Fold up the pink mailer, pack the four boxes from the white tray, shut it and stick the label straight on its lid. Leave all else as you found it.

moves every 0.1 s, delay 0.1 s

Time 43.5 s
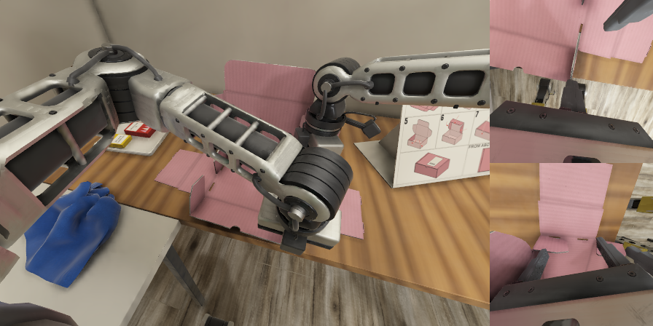C545 R534588326496600492504493400092e588515283 L521595293506598518595500469000e456530318 E514545

L507495527506499498500
L501502512505500498500
L492509490
L485515472500500500500
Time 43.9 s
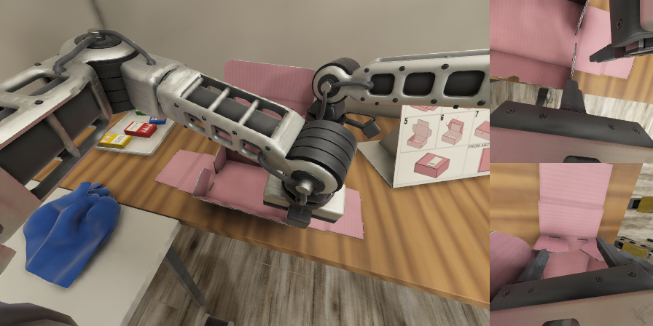C545 R534589326496600493504493400092e588515283 L524589302508596526595500470000e455527319 E514545

L483524468498500501500
L485529474
L489527482
L493522489499500500500
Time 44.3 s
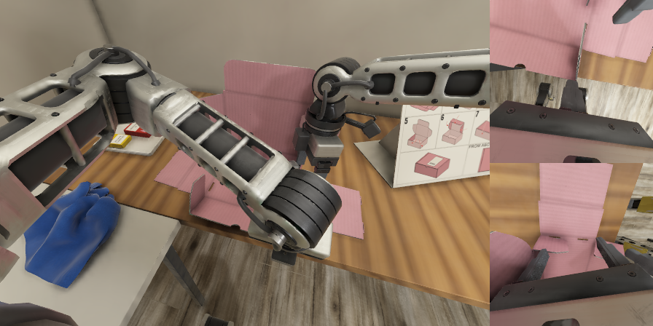C545 R534588326496600493504493400092e588515283 L517598290508596526595500470000e456532318 E514545

L496513495
L499504499499500500500
hold
hold
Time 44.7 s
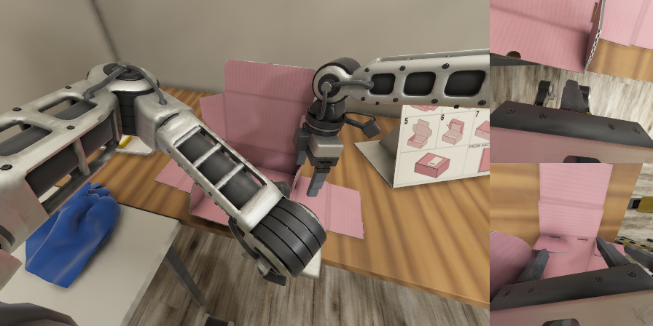C545 R534588326496600492504493400092e588515283 L516604287508596525595500470000e457536318 E514545

L501501505
L502502509500501500500
L503500513502502500500
L505496516505502499500
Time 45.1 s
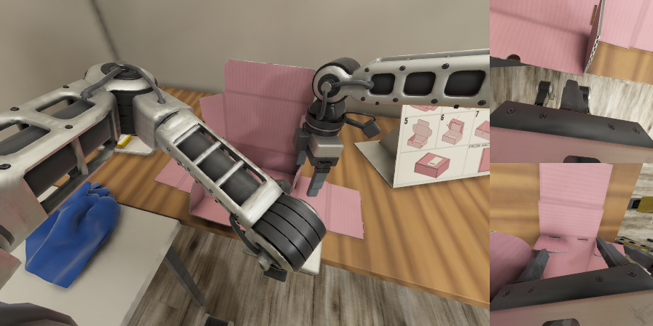C545 R534588326496600492504493400092e588515283 L516604289508597525595500469000e456536318 E514545

L506489516509501497500
L506483516513500495500
L508481519515500494500
L509482522514500495500
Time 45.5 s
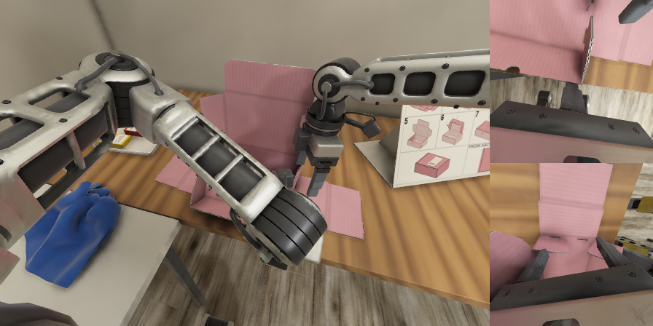C545 R534588326496600492504493400092e588515283 L518601294511593534595500468000e456532318 E514545

L510485524510500497500
L510488524506500498500
L508493520
L506496515
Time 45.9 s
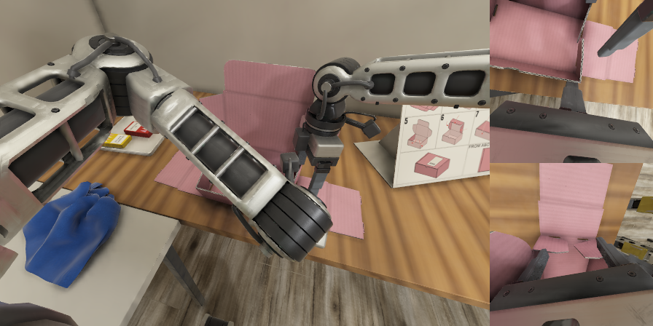C545 R534588326496600492504493400092e588515283 L521594303516585549595501468000e457527318 E514545

hold
hold
hold
R499512495493502500500 L501500504500499499500
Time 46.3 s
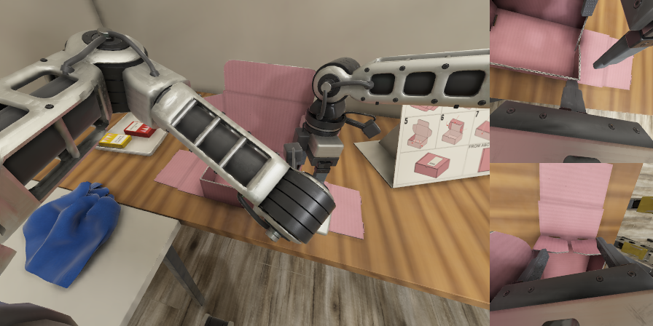C545 R534588326496600492504493400092e588515283 L523593307517585550595500468000e456526318 E514545

R498512495493506500495 L502500506500498500500
R497512496493510499500 L502501506500498500500
R497511495492514499496 L502501505
R497511496492516498500
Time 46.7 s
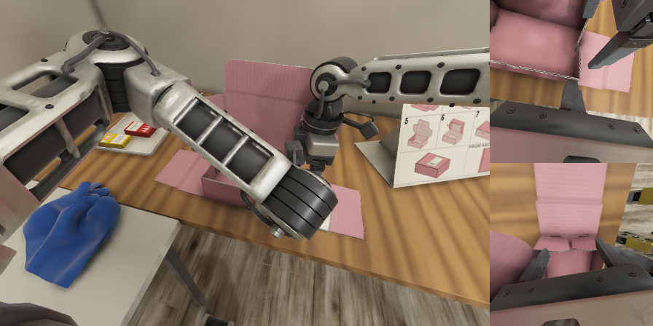C545 R533588327496600492493492401086e587515284 L523593307516585550595500469000e456526318 E514545

R498511496492516498497 L501501505501499500500
R498511496492513499500
R499511495493509499500
R500512494497505499500
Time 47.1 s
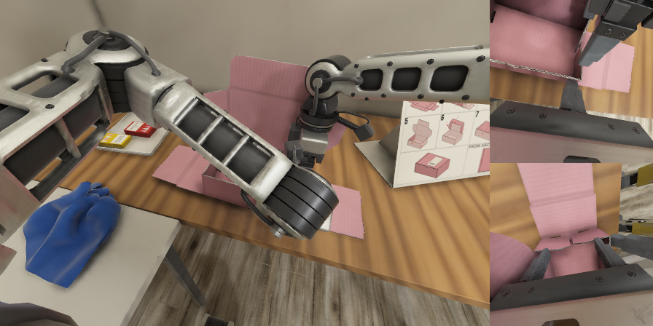C545 R531588327495599490474489404084e585515285 L523592308516585550595500470000e456526318 E514545

R502514494502503498493 L501501504
R502515496504501497500 L500501500
R501516496504501497491 L496501495
R502515498 L486500490
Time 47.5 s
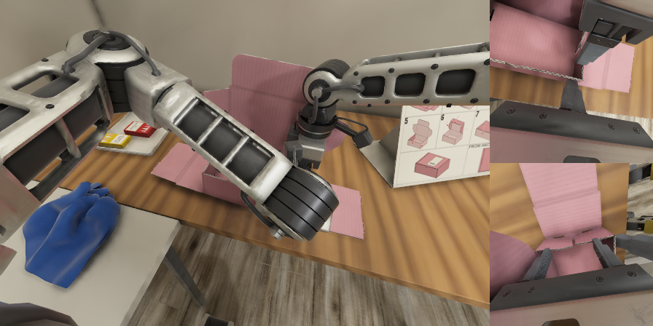C545 R532589328499600501471501404072e585513284 L523592307516585551595500470000e456526318 E514545

R503515498497500500500 L475498490499500500500
R503515499497500500500 L463496497497500501500
L455495506494500502500
L452494513490500503500
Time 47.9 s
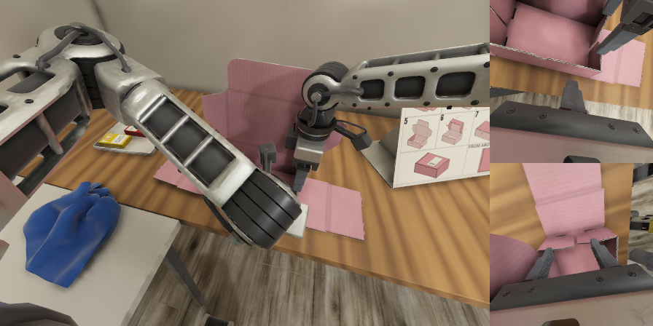C545 R531590328499600502471502404071e585513284 L510591304515586548595500470000e449525319 E514545

L452495517488500504500
L452495519487500504500
L452495520487499505500
L453495521487499505500
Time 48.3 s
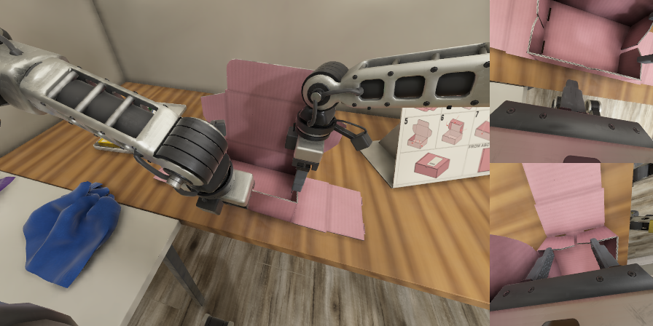C545 R531590328499600502471502404071e585513284 L492589310511593535595500470000e419522313 E514545

L455496523487500505500
L458500527488500504500e467501475
L462505533490500503500e477503481
L466509537492500503500e486503488
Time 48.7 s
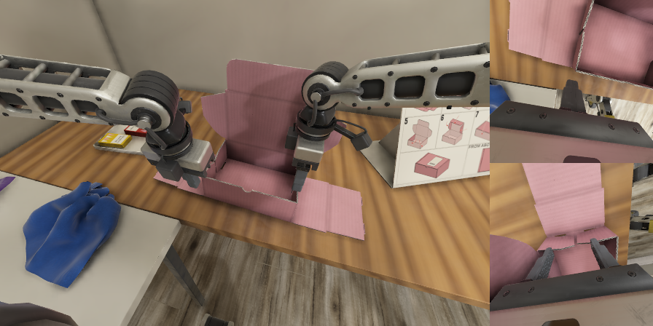C545 R531590328499600502471502404071e585513284 L470587321505599515596499471000e399521301 E514545

L468511540493501503500
L469511541494501503500
L469512540494500503500
L469515539495500503500
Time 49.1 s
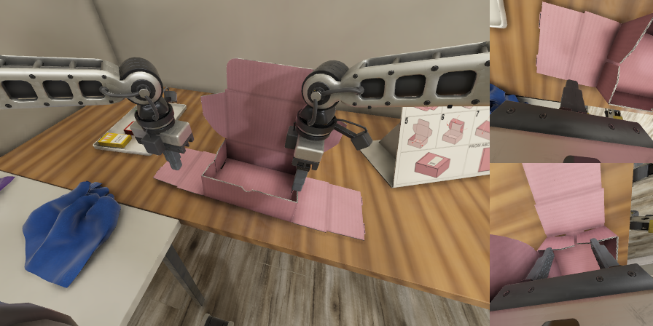C545 R531589328499600502471502404071e585513284 L456591338502600505595499470000e395523297 E514545

L469518538497500502500
L469522534498500501500
L471524531
L480523522
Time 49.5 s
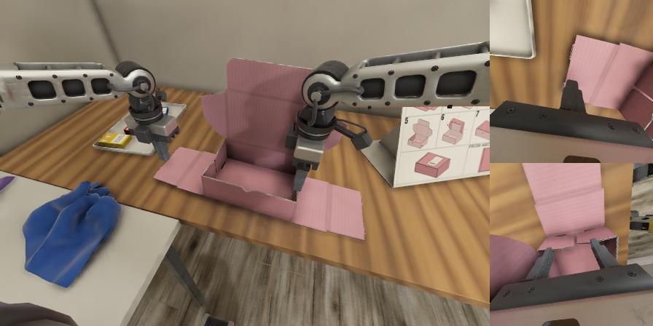C545 R531589328499600502471502404071e585513284 L442599352500600499596500471000e397526299 E514545

L489520513
L496515506
L499511503
hold
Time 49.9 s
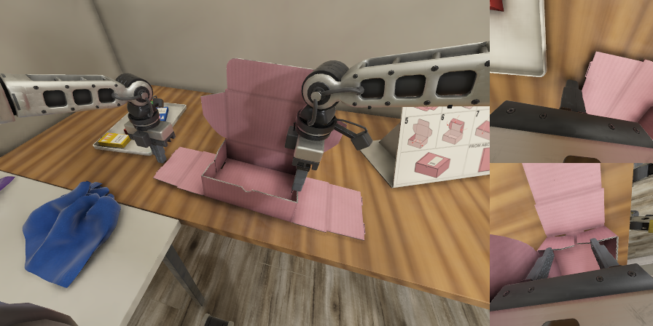C545 R531589328499600502471502404071e585513284 L438606357500600500595500470000e399530301 E514545

hold
hold
hold
L503501500
L507501499500501500500
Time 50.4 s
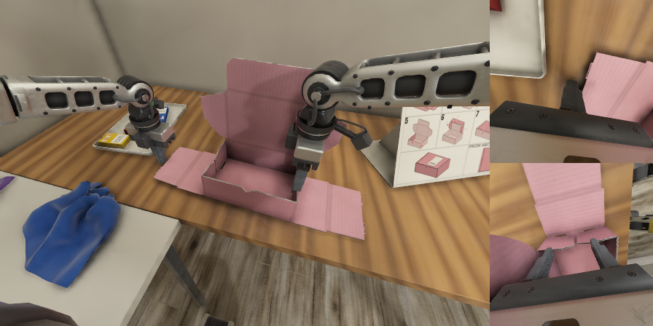C545 R531589328499600502471502404071e585513284 L438607357500600500596500470000e399530301 E514545

L510500498500502500500
L510499497500502500500
L508498498
L507496499e502495501
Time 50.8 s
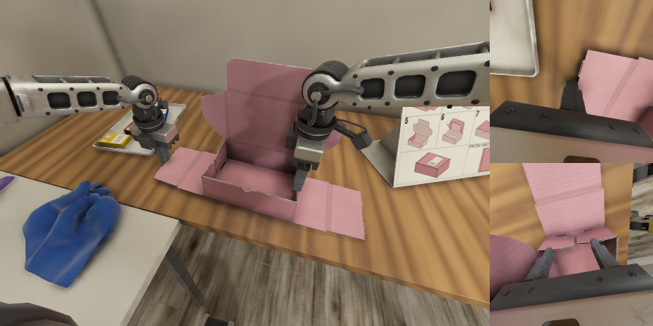C545 R531589328499600502471502404071e585513284 L440607356500600500595500469000e399530302 E514545

L507491499499499498500
L507486499498497495500
L508487498496493492500
L509489498495490489500
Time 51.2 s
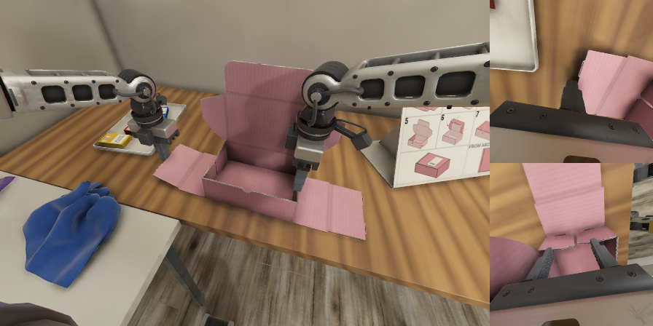C545 R532590328500600502471502404071e585513284 L442602355504600499596496472000e399528301 E514545

L508492498494488487500
L508494498493488486500
L509496498492488486500
L510497497491488486500
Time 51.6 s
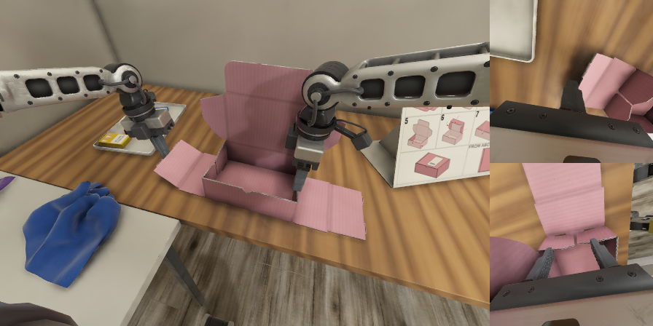C545 R532590328500600502471502404071e585513284 L444599354522597493597477489000e396529299 E514545

L511498497491489486500
L514500496491491486500
L518502495492494486500
L521500494493496487500
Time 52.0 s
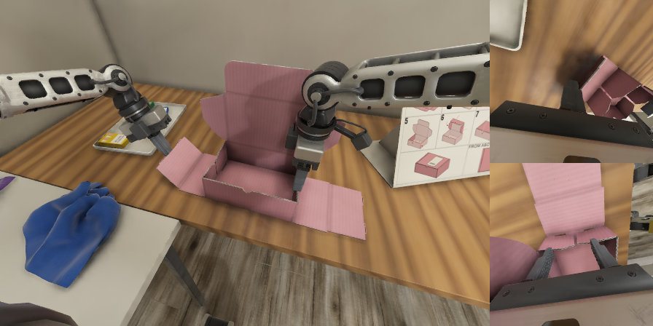C545 R531590328499600502471502404071e585513284 L448597353542589485591458507000e395532298 E514545

L522492493497501491500
L522483494502505496511
L523479494506509502500e501488502
L520480495509511507522e504486504
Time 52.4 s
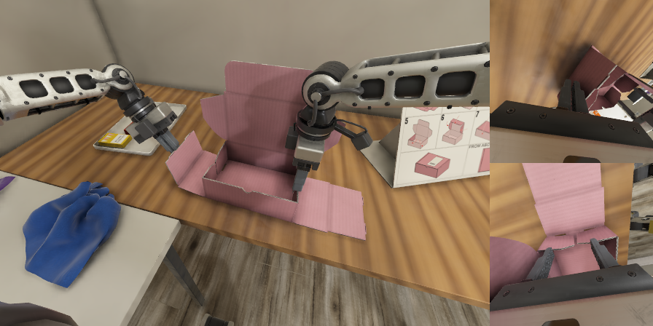C545 R532590328500600502471502404070e585513284 L457593350551585483586450505011e395533298 E514545

L517483496510512510500e505486504
L515486497509511511518e508487507
L514489497509511512500e511487509
L515490498508510513518
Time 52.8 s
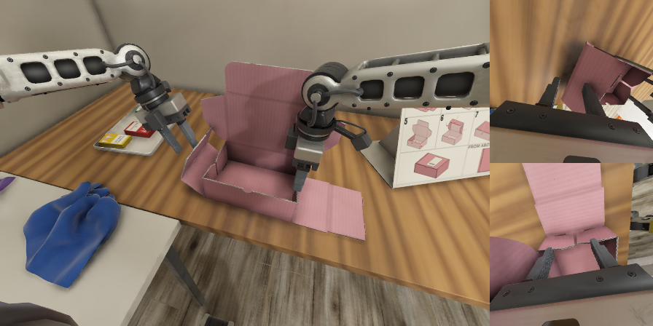C545 R532590328500600502471502404070e585513284 L463586348537592487591461486044e397527300 E514545

L516491497507508515500
L518491496507507516512
L521496495506505515500
L524501494504503513505
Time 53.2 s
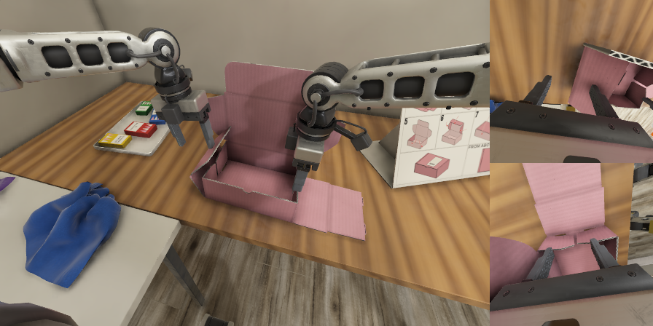C545 R532590328500600502471502404070e585513284 L471581346513599496594487470073e405521305 E514545

L527508492503502510500
L527514492502501506500
L523519494503500502500
L517521497505500499492e508504504
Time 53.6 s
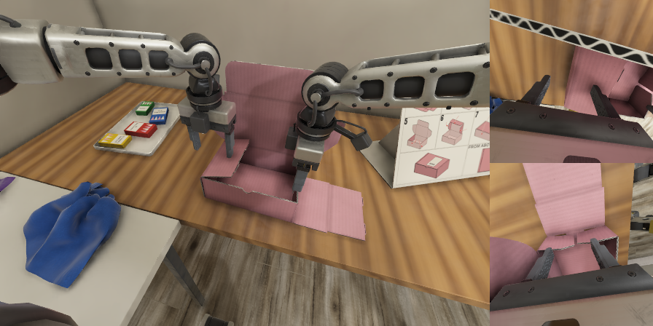C545 R532590329500600503471502404071e585513284 L481585343500600501595500468077e416519311 E514545

L511522502510500496500e499504500
L505522506514500495484
L502522508516500494500
L499520510517500494491
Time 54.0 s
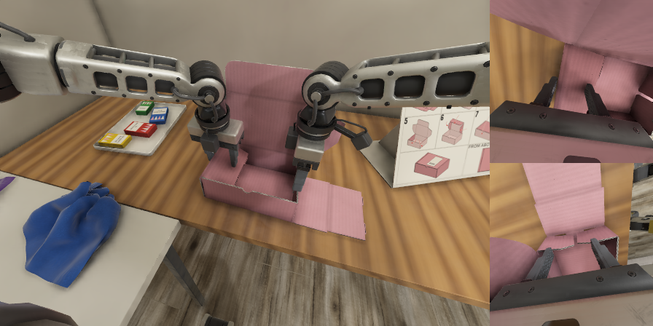C545 R532590329499600502471502404072e585513284 L485593343505598517595500468054e417521312 E514545

L498519510518500494500
L498519510517500494495
L498515509514500495500
L498511507510500497490
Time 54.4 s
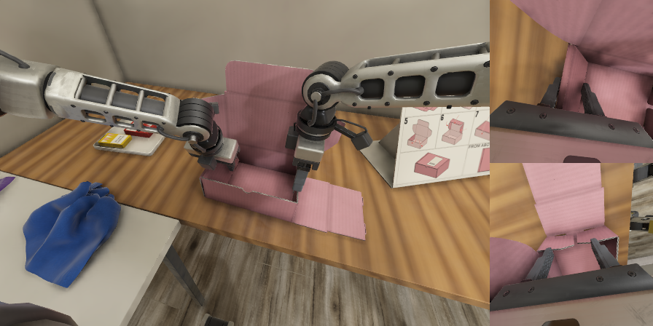C545 R532590329500600502471502404072e585513284 L485600346514590541595500468040e412525310 E514545

L498505505505500498500
L498502503501500499490
L495499503500499500481
L495497503500500501490
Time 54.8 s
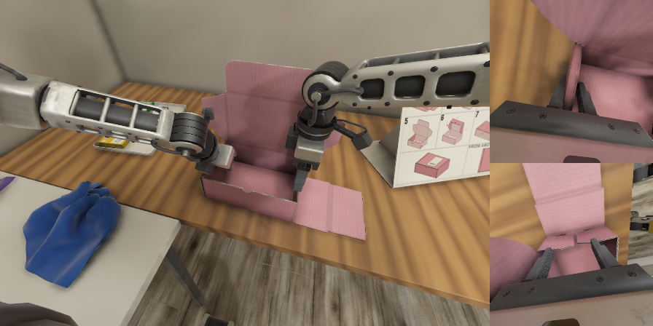C545 R532590328500600502471502404072e585513284 L483602348516587547595500468016e409528309 E514545

L497497502500500501492
L496498503500500500493
L496499503500500500493
L497499502500500500495
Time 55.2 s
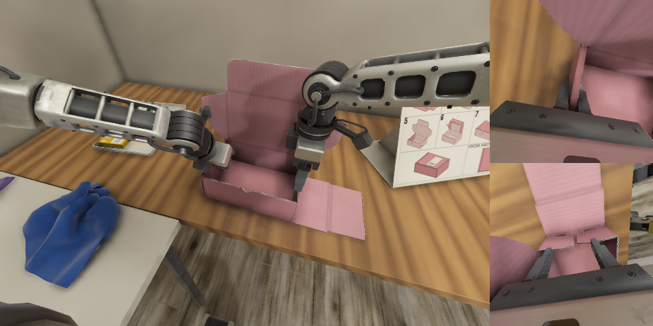C545 R532590328500600502471502404072e585513284 L482601348516587547595500468010e408528308 E514545

L498499502500500500495
L498499502500500500495
hold
hold
R501512496 L497502502502501505510
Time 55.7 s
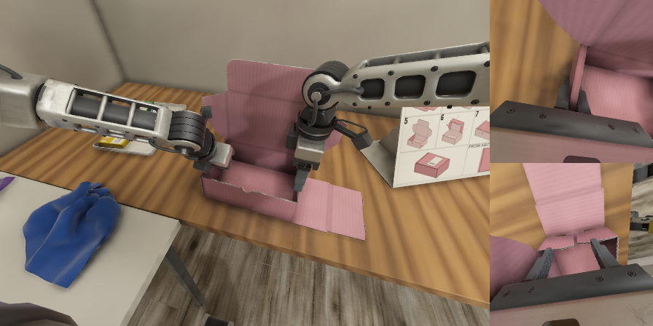C545 R532590328500600502471502404072e585513284 L482601348515587548595501469009e408528308 E514545

R500508494 L496504503503501511504
R500501491497499500500 L497509503503500509500
R502493490498496500500 L498511502e508502504
R506488492499491500500e508490493 L499516500
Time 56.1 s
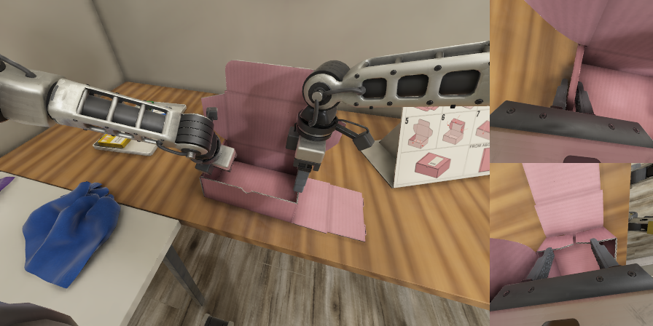C545 R532589326500600501471501404070e585512283 L481602349507586551594511468016e412527310 E514545

R512488492499486500500 L499519500
R516492491499483500500 L499521500499500502496
R518496491499482500495 L499523500
R518497493500481500500
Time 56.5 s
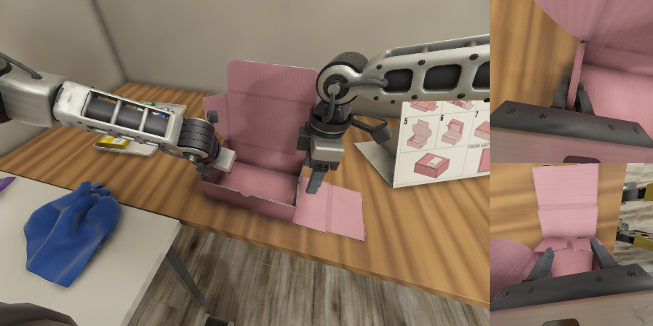C545 R536585323500600500490500401070e591509280 L482604349508586550594510467017e413527311 E514545

R518499494500481500489 L498522501501499502510
R519503496499481500500
R520507497499482500489
R520509497499482500500
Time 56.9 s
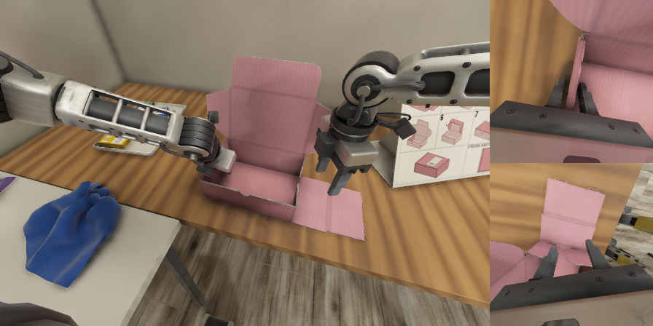C545 R543583319500600501514501401054e598510276 L482604349507587549594511468027e413527311 E514545

R519509497499481500488
R519509498499481500500 L499520502503499501491
R520508498500482500489 L499521503
R520508498500482500500 L499522503
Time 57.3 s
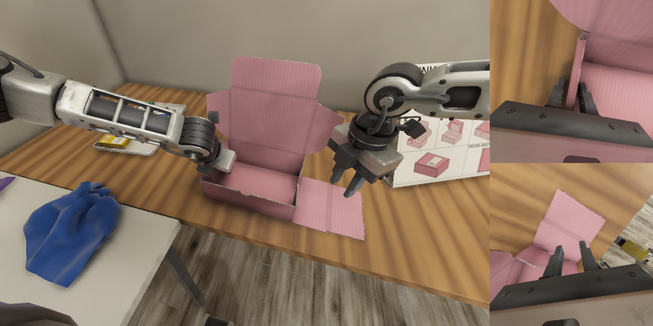C545 R553587317500600500544500410031e604513271 L482604349506587548594511467027e413527311 E514545

R520509497499481500489e511503489
R520509498499481500500
R519509498500482500492
R519510498500482500500 L499518503
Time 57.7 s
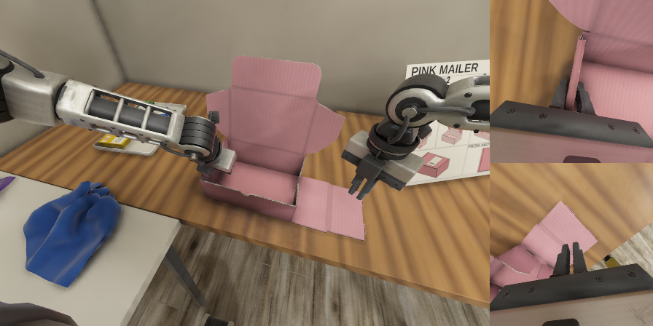C545 R561590316500600500567500426008e610515267 L482604349506588548594511467019e413527311 E514545

R518511498499481500500 L499514503
R516513497499481500500 L499511503504499500500
R515515497500482500500 L499508503
R514518496500483500500 L499508503
